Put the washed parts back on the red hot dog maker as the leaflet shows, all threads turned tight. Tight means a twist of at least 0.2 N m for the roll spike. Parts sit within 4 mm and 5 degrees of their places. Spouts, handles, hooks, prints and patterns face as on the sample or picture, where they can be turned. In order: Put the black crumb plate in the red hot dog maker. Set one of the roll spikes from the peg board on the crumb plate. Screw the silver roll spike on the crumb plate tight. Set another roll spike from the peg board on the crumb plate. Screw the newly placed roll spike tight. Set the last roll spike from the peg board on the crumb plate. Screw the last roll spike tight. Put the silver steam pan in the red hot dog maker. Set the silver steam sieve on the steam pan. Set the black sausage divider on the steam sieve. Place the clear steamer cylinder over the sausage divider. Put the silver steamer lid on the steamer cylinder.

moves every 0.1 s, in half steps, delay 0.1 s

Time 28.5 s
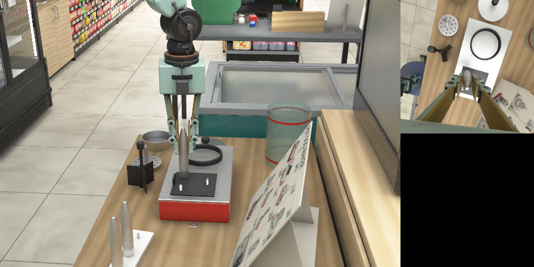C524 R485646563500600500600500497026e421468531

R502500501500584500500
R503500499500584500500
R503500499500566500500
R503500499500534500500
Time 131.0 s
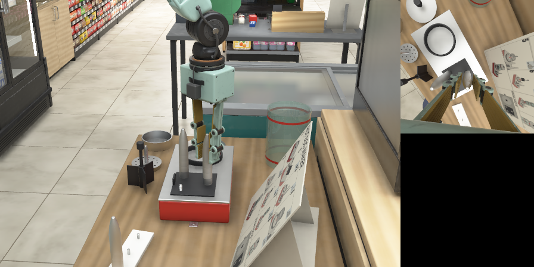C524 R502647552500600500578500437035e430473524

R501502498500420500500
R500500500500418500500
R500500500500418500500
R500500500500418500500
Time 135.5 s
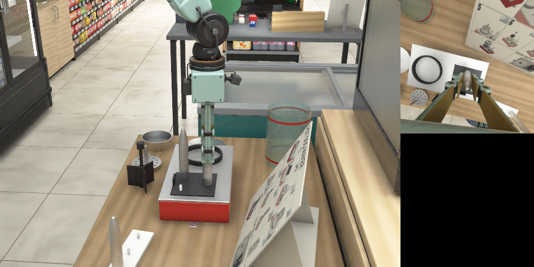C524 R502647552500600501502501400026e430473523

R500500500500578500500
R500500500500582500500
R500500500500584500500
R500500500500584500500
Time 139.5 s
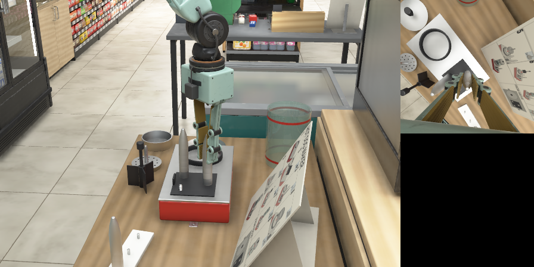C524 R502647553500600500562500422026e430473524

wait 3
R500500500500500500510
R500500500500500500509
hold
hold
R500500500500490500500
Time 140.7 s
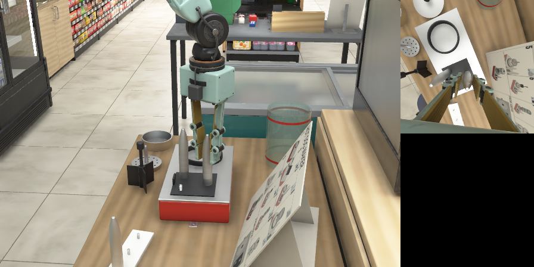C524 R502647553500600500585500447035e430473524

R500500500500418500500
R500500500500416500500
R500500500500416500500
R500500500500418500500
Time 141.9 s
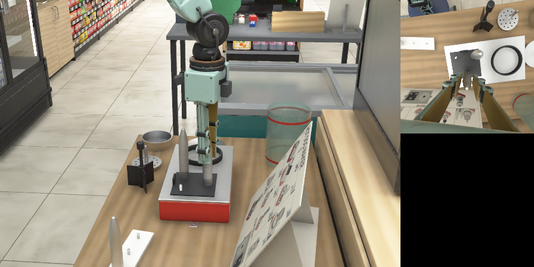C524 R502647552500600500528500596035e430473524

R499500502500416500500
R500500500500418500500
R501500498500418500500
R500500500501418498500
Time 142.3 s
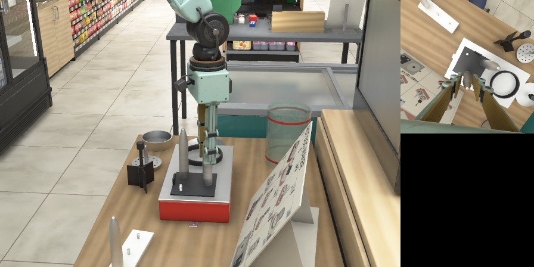C524 R502647552500600500474500597035e430473524

R500500500501416498500
R500500500500416500500
R500500500498418499500
R500502500498418499500
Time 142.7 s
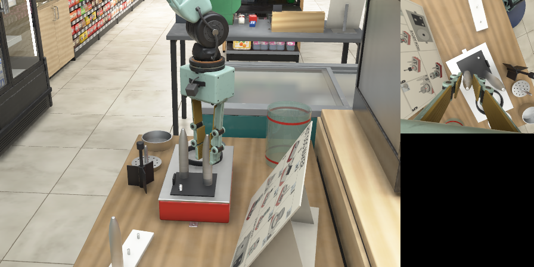C524 R502647552500600501422500563035e430473523

R500500500500418500500
R500500500500418500500
R500500500500418500500
R500500500500416500500
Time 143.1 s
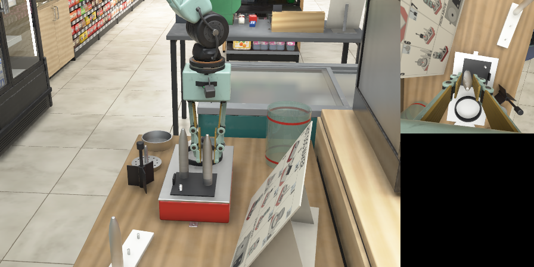C524 R502647552500600500400500499035e430473524

R500500500500416500500
R500500500500418500500
R500500500500418500500
R500500500500418500500
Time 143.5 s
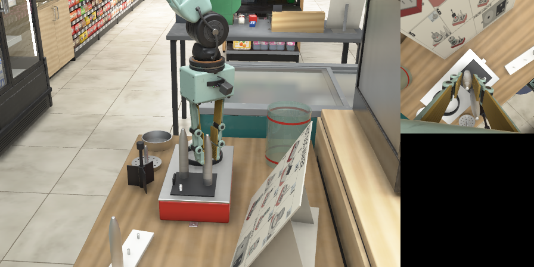C524 R502647552500600500419500442035e430473524

R500500500500416500500
R500500500500418500500
R500502500500418500500
R498500499501418498500
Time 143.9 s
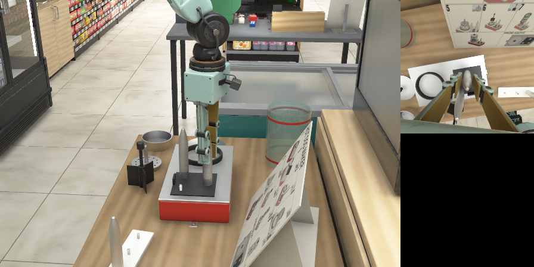C524 R502647552500600500468500405035e430473524

R500498500501438498500
R500500500500472500500
hold
R500500500500500500465
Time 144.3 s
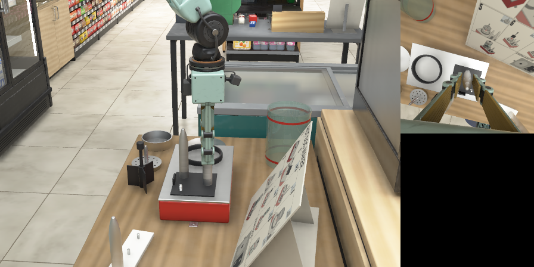C524 R502647552500600501504501400035e430473523

hold
hold
hold
hold
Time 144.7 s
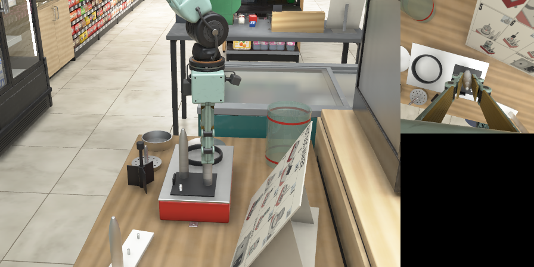C524 R502647552500600501504501400026e430473523

R500500500500522500500
R500500500500556500500
R500500500500578500500
R500500500500582500500
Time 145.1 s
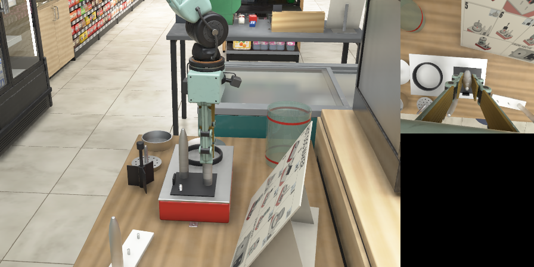C524 R502647552500600501485501401026e430473523

R500500500500582500500
R500500500500582500500
R500500500500584500500
R500500500500584500500
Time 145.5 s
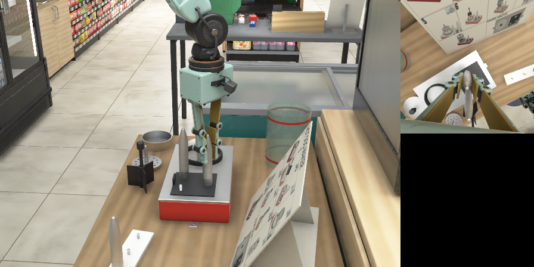C524 R502647552501600500425501434026e430473524

R500500500502584501500
R500500500502582501500
R500500500502582501500
R500500500500582500500
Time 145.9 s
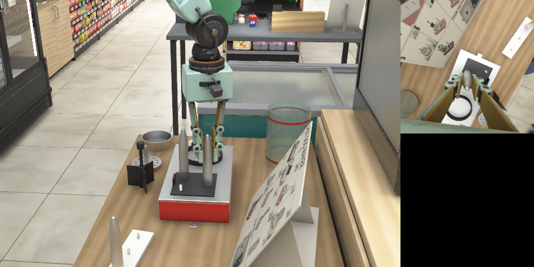C524 R502647552500600501401501490026e430473523

R500500500499584502500
R500500500499584502500
R500500500500582500500
R500500500502582501500
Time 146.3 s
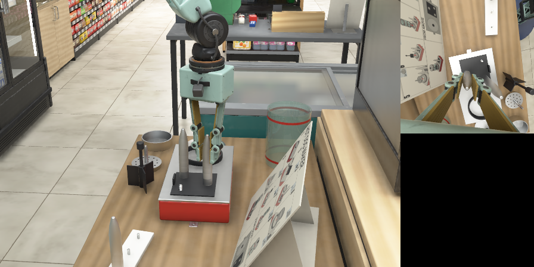C524 R502647552500600500410500543026e430473524

R500500500502584501500
R500500500500584500500
R500500500500582500500
R500500500500582500500
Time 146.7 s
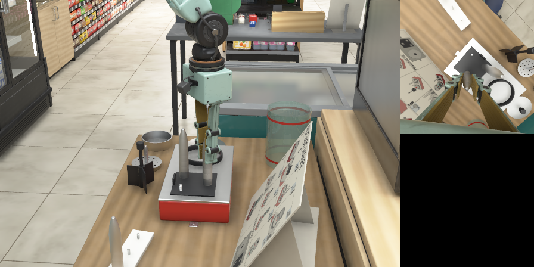C524 R502647552500600500458500591026e430473524

R500500500500584500500
R501500498502584501500
R501500498502582501500
R500500500500582500500
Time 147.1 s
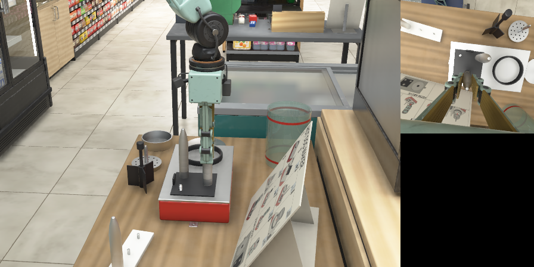C524 R502647552500600500519500598026e430473524

R500500500500582500500
R500500500500584500500
R501500498500584500500
R500500500500582500500
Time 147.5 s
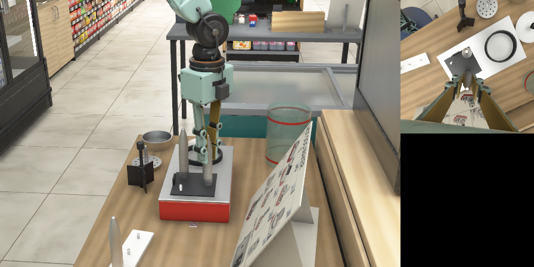C524 R502647552500600500572500569026e430473524

R500500500500582500500
R500500500500582500500
R501500498500584500500
R501500498500584500500
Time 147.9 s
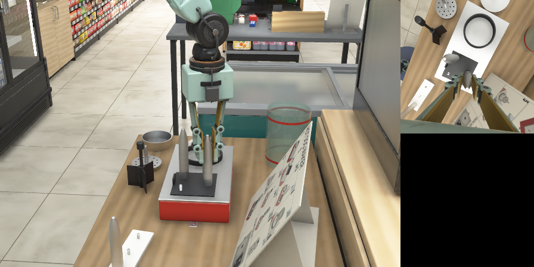C524 R502647552500600500599500515026e430473524

R500500500500584500500
R500500500500582500500
R500500500500582500500
R501500498500582500500
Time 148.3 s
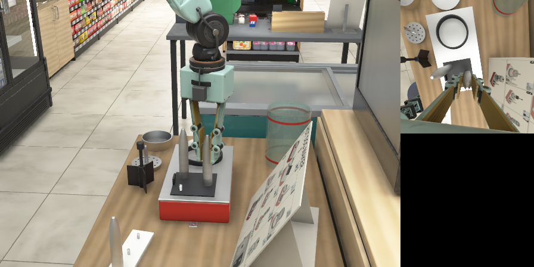C524 R502647552500600500592500461026e430473524

R501500498500574500500
R500500500500542500500
hold
hold
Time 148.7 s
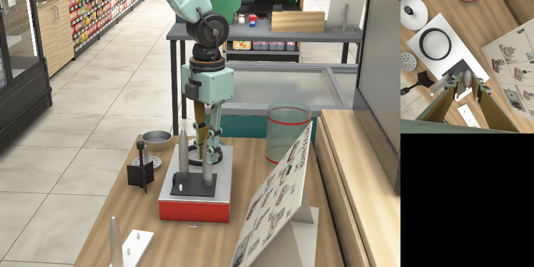C524 R502647552500600500563500422026e430473524

R501500498500500500510
R501500498500500500509
hold
hold
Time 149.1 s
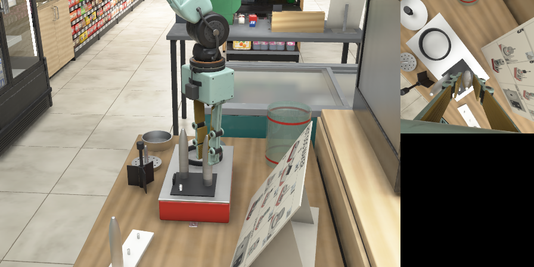C524 R502647552500600500563500422036e430473524

hold
R500500500500476500500
R499500502500442500500
R500500500500422500500
R500500500500416500500
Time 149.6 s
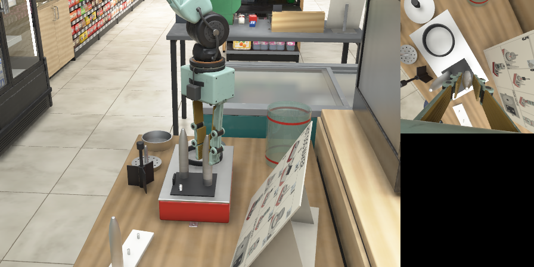C524 R502647552500600500577500436035e430473524

R500500500500416500500
R500500500500418500500
R500500500500418500500
R500500500500418500500
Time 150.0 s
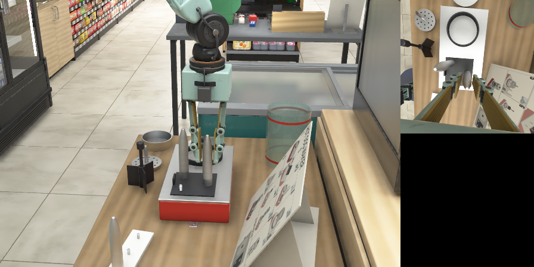C524 R502647552500600500599500485035e430473524

R500500500500416500500
R500500500500416500500
R500500500500418500500
R500500500500418500500
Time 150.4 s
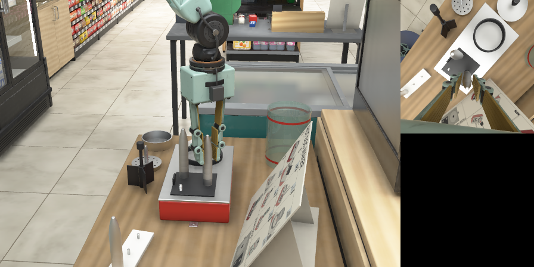C524 R502647552500600500585500552035e430473524

R500500500500418500500
R500500500500416500500
R500500500500416500500
R500500500500418500500
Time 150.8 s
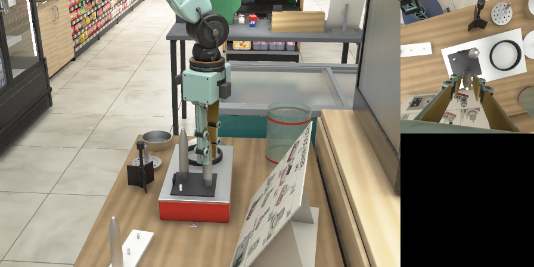C524 R502647552500600500546500589035e430473524

R500500500500418500500
R500500500500418500500
R500500500500418500500
R500500500500418500500
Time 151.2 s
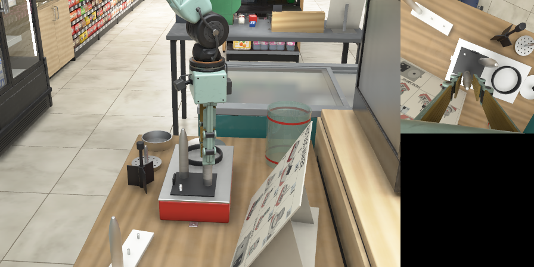C524 R502647552500600500479500598035e430473524

R500500500500416500500
R500500500500416500500
R500500500500418500500
R500500500500418500500
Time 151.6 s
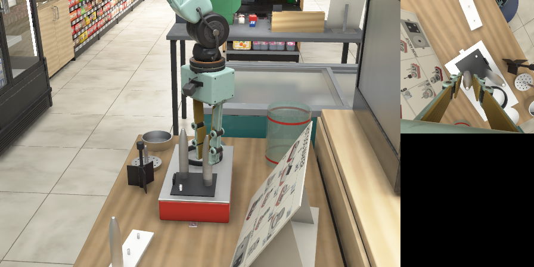C524 R502647552500600500426500567035e430473524

R500500500501418498500
R500500500501418498500
R500500500498416499500
R500500500498416499500
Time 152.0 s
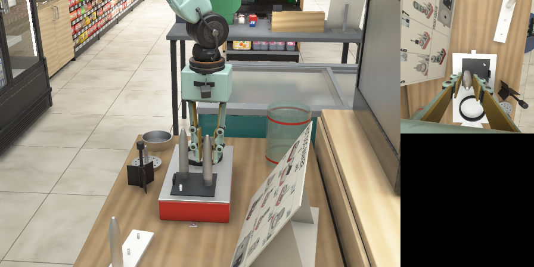C524 R502647552500600501401500512035e430473523

R500500500500418500500
R501500498500418500500
R500500500500418500500
R500500500500418500500
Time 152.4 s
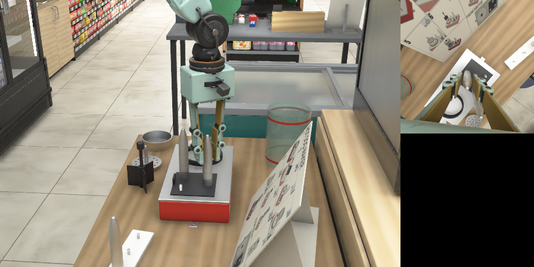C524 R502647552500600500412500452035e430473524

R500500500500418500500
R500502500500418500500
R500500500500418500500
R500500500500416500500
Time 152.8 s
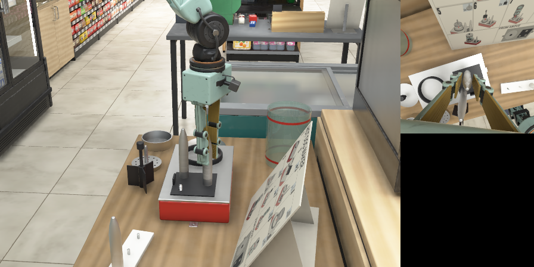C524 R502647552500600500456500410035e430473524

R500500500500430500500
R500500500500462500500
hold
hold
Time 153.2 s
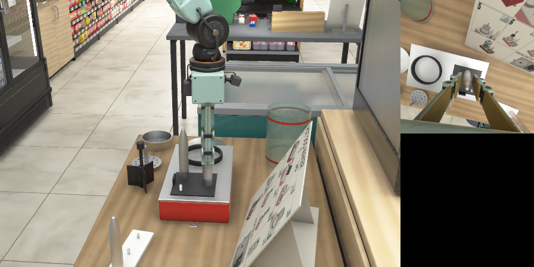C524 R502647552500600500503500400035e430474524

R500500500500502500465
hold
hold
hold
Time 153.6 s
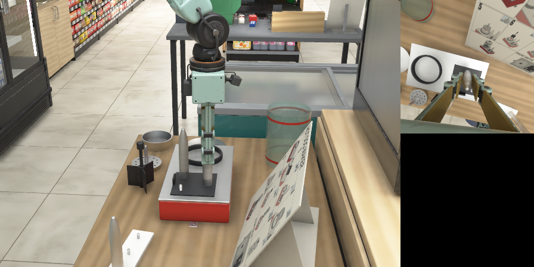C524 R502647552500600500503500400026e430473524

R500500500500512500500
R500500500500544500500
R500500500500570500500
R500500500500582500500
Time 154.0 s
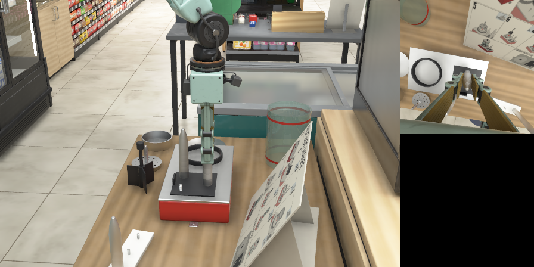C524 R502647552500600500489500401026e430473524

R500500500500582500500
R500500500500582500500
R500500500500582500500
R500500500500582500500
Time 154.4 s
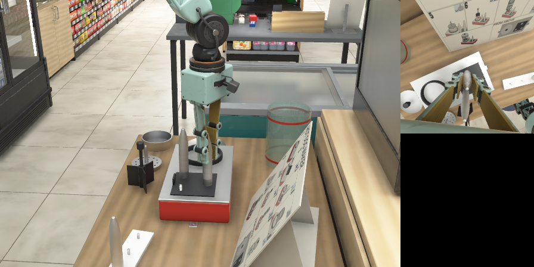C524 R502647552500600500434500425026e430473524

R500500500500582500500
R500500500500582500500
R500500500500582500500
R500500500500582500500
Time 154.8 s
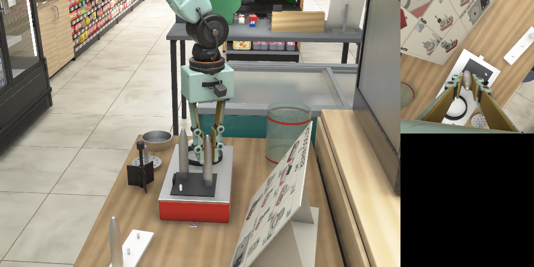C524 R502647552500600500403500477026e430473524

R500500500500582500500
R502500501500582500500
R502500501500582500500
R502500501502582501500
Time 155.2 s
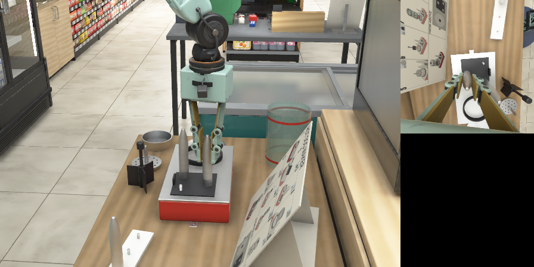C524 R502647552500600500407500537026e430473524

R502500501503582499500
R502500501501582498500
R502498501500576500500
R502498501500566500500
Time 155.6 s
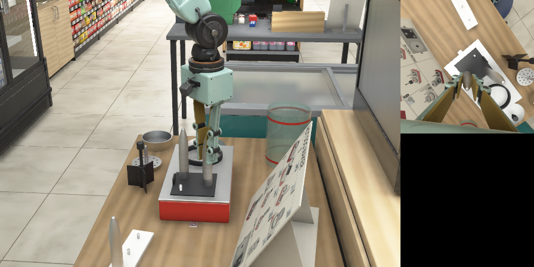C524 R502647552501600500445500583026e430473524

R501498498502552501500
R500500500500540500500
R500500500500526500500
R500500500500516500500
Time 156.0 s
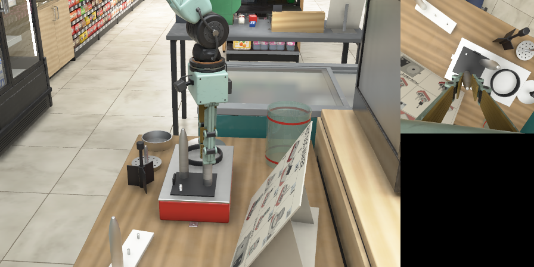C524 R502647552500600501478499598026e430473524

R498500499500514500500
R500500500500514500500
R500500500500510500500
hold
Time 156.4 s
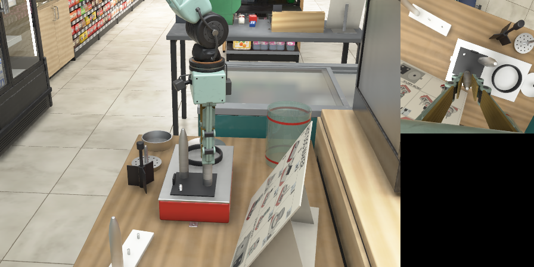C524 R502647552500600500490500599026e430473524

hold
R500500500500502500512
hold
hold
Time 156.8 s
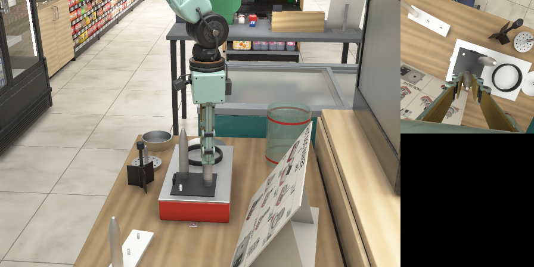C524 R502647552500600500492500600026e430473524

hold
R500492500
R500474500
R498448499
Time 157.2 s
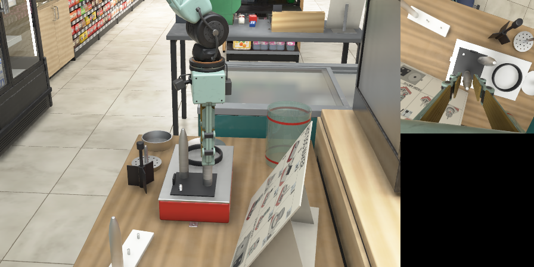C524 R502647552500600500493500600038e430473524

R498420499
R497400494500498500500
R490394484500494500500
R476408465499486502514
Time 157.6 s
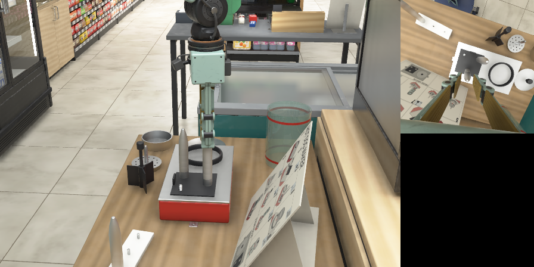C524 R502634552501600500493500600038e422465520

R458442442499474502500
R445478424499466502500
R438506416499462502500
R441520415498462504500
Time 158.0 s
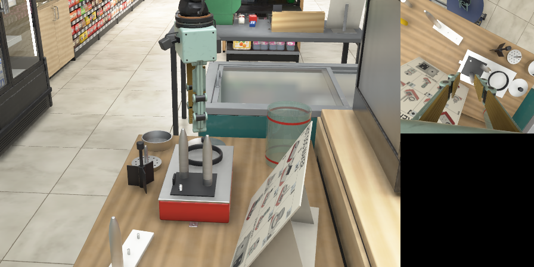C524 R494618541502600501476499597052e410454511

R442524417498460504500
R442526417496460503500
R442526417496460503500
R441526419496462503500
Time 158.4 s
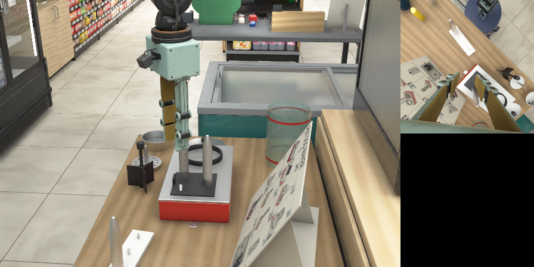C524 R481623523501600502449499586052e404450502

R440526416496460503500
R440524416497460501500
R442524417497460501500
R442526417496462503500
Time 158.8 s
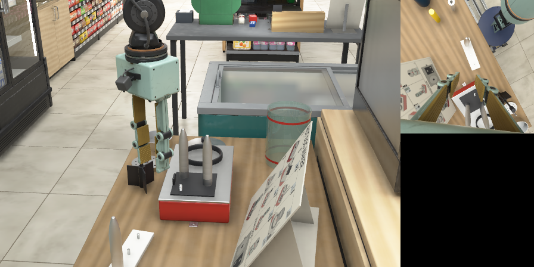C524 R470627508501600502428500570052e401447494

R440526416495466502500
R440526416495470502500
R443524423496480503500
R457524439496490503500
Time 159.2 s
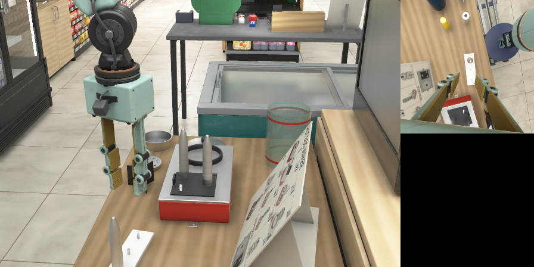C524 R456633488501600502411500546052e399445485

R475526466
R492522489
R499514497
hold
